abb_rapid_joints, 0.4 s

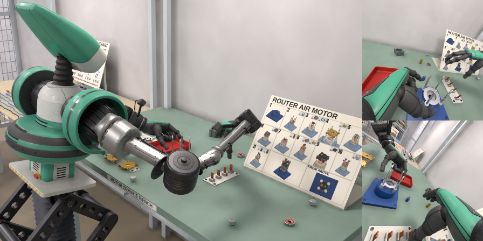R joints 41 67 -22 92 117 -70 -58, 517 -299 120, 14 30 -94, 39 86 33, 96, tips 15 -12 123, 21 106 124, 4 106 125, -13 107 122, -28 104 102. L joints 59 32 -75 127 12 -62 120, 427 -121 93, 11 -80 -60, -99 -13 0, 51, tips 15 -2 124, 15 -92 125, 6 -44 74, -10 -40 66, -21 -39 58. Torso joints 229. Base. Camera -524 -1233 722, 62 70 -34, 75 -66 1
T_ROB_R: MoveAbsJ [41.1,66.6,-22.1,91.8,117.0,-70.2,-58.3], vmax, fine, tool0;
T_ROB_R: g_MoveTo 96.0;
T_ROB_R: Set_thumb [15.0,-12.1,123.0];
T_ROB_R: Set_index [21.1,105.7,124.2];
T_ROB_R: Set_middle [4.0,106.4,125.3];
T_ROB_R: Set_ring [-12.5,106.8,121.6];
T_ROB_R: Set_little [-28.1,104.4,102.2];
T_ROB_L: MoveAbsJ [59.0,31.7,-74.7,127.0,11.8,-62.3,120.3], vmax, fine, tool0;
T_ROB_L: g_MoveTo 51.0;
T_ROB_L: Set_thumb [15.1,-1.7,124.4];
T_ROB_L: Set_index [14.9,-91.7,125.3];
T_ROB_L: Set_middle [6.2,-43.7,73.8];
T_ROB_L: Set_ring [-9.9,-40.4,65.6];
T_ROB_L: Set_little [-21.5,-39.3,58.2];
Set_torso [229.3];
Set_base [0.0,0.0,0.0];

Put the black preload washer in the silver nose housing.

T_ROB_R: Set_thumb [14.9,-12.0,123.1];
T_ROB_R: Set_index [21.1,105.6,124.3];
T_ROB_R: Set_middle [3.9,106.3,125.3];
T_ROB_R: Set_ring [-12.6,106.7,121.6];
T_ROB_R: Set_little [-28.2,104.3,102.2];
T_ROB_L: MoveAbsJ [61.5,37.8,-72.2,132.5,17.5,-62.6,119.6], vmax, fine, tool0;
T_ROB_L: g_MoveTo 50.9;
T_ROB_L: Set_thumb [15.1,-1.6,124.4];
T_ROB_L: Set_index [15.3,-91.4,125.3];
T_ROB_L: Set_middle [6.2,-43.8,73.7];
T_ROB_L: Set_ring [-9.9,-40.4,65.7];
T_ROB_L: Set_little [-20.9,-39.4,58.9];
